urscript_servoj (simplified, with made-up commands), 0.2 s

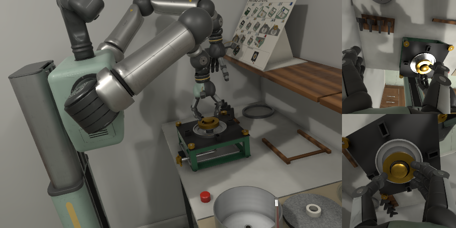R joints 115 -9 -109 88 -69 25 23, 459 118 979, 1 -2 -100, -96 27 -1, 57, tips 0 -35 145, 23 33 146, 0 40 147, -23 34 147. L joints 137 29 -138 91 -69 39 -126, 576 270 1090, 0 0 -100, 4 -100 0, 126, tips 0 87 138, 23 -85 140, 0 -86 140, -23 -85 140. Torso joints 717. Base. Camera 191 -912 1448, 10 92 -38, 97 -18 -17
right: servoj([2.0137, -0.1638, -1.9048, 1.5327, -1.1966, 0.4397, 0.4055])
right: rq_move(141)
right: set_thumb([0.000, -0.035, 0.145])
right: set_index([0.023, 0.033, 0.146])
right: set_middle([0.000, 0.040, 0.147])
right: set_ring([-0.023, 0.034, 0.147])
left: servoj([2.3875, 0.5126, -2.4051, 1.5833, -1.2096, 0.6808, -2.2070])
left: rq_move(0)
left: set_thumb([0.000, 0.087, 0.138])
left: set_index([0.023, -0.085, 0.140])
left: set_middle([0.000, -0.086, 0.140])
left: set_ring([-0.023, -0.085, 0.140])
set_torso([0.717])
set_base([0.000, 0.000, 0.0000])

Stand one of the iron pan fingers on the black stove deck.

right: servoj([2.0246, -0.1629, -1.8974, 1.5286, -1.2045, 0.4534, 0.4000])
right: rq_move(151)
right: set_index([0.023, 0.033, 0.147])
right: set_middle([0.000, 0.034, 0.147])
right: set_ring([-0.023, 0.034, 0.146])
left: servoj([2.3868, 0.5119, -2.4054, 1.5819, -1.2094, 0.6813, -2.2077])
left: rq_move(1)
